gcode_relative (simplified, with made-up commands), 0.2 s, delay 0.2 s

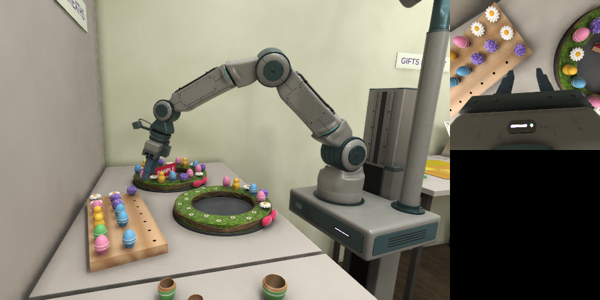R 672 -241 104, 27 -14 -95, -46 -89 0, 47. Base. Camera 753 641 358, -37 -91 -19, -93 37 3

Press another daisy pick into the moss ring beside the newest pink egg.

G91 G1 X36.0 Y-3.1 Z-4.8 A-0.1 B0.0 C-0.1 S47.2
